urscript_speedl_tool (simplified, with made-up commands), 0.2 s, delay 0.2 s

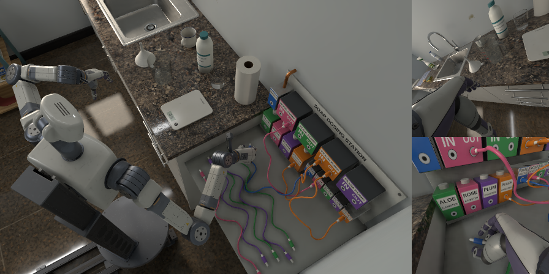R 151 1335 704, 12 72 68, 99 0 -17, 16, tips 15 26 124, 15 69 125, 6 43 74, -10 40 66, -22 39 60. L -526 1104 903, 0 100 0, -46 0 -89, 96, tips 15 12 123, 21 -106 124, 4 -106 125, -13 -107 122, -28 -104 102. Base. Camera 1375, -4 87 50, 100 4 0

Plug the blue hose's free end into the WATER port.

right: speedl(in_tool([-0.021, -0.022, 0.018, 0.00, 0.00, 0.00]), a=5)
right: rq_move(213)
right: set_thumb([0.000, 0.000, 0.000])
right: set_index([0.000, 0.000, 0.000])
right: set_middle([0.000, 0.000, 0.000])
right: set_ring([0.000, 0.000, 0.000])
right: set_little([0.000, 0.000, 0.000])
left: speedl(in_tool([0.000, 0.000, 0.000, 0.00, 0.00, 0.00]), a=5)
left: rq_move(0)
left: set_thumb([0.000, 0.000, 0.000])
left: set_index([0.000, 0.000, 0.000])
left: set_middle([0.000, 0.000, 0.000])
left: set_ring([0.000, 0.000, 0.000])
left: set_little([0.000, 0.000, 0.000])
set_base([0.000, 0.000, 0.00])
